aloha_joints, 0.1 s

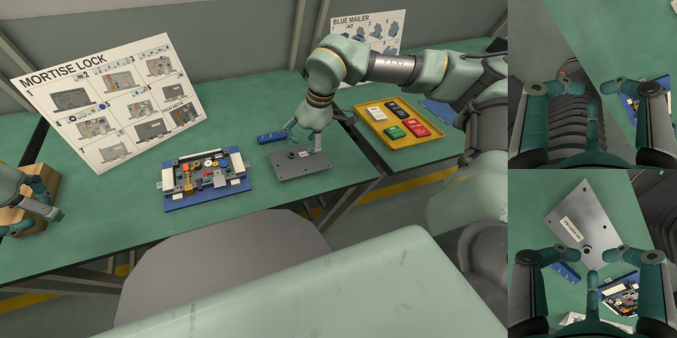R joints 90 58 -90 119 -125 110 92, 423 -279 103, 0 0 -100, -41 91 0, 34, tips 0 -27 133, 21 12 133, -21 13 133. L joints 98 71 -83 131 -121 122 21, 348 328 170, 0 0 -100, 100 4 0, 25, tips 0 21 132, 18 -10 133, -18 -10 133. Torso joints 313. Base. Camera 94 -21 537, 54 -17 -82, -29 -96 0
[1.702, 1.242, -1.455, 2.287, -2.115, 2.131, 0.365, 0.18, 0.000, 0.021, 0.132, 0.018, -0.010, 0.133, -0.018, -0.010, 0.133, 1.574, 1.007, -1.562, 2.079, -2.185, 1.923, 1.597, 0.24, 0.000, -0.027, 0.133, 0.021, 0.012, 0.133, -0.021, 0.013, 0.133, 0.313, 0.000, 0.000, 0.000]

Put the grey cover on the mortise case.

[1.702, 1.242, -1.455, 2.287, -2.115, 2.131, 0.365, 0.18, 0.000, 0.021, 0.132, 0.018, -0.010, 0.133, -0.017, -0.009, 0.133, 1.527, 0.963, -1.551, 2.037, -2.217, 1.905, 1.721, 0.24, 0.000, -0.032, 0.134, 0.019, 0.011, 0.132, -0.020, 0.011, 0.132, 0.313, 0.000, 0.000, 0.000]
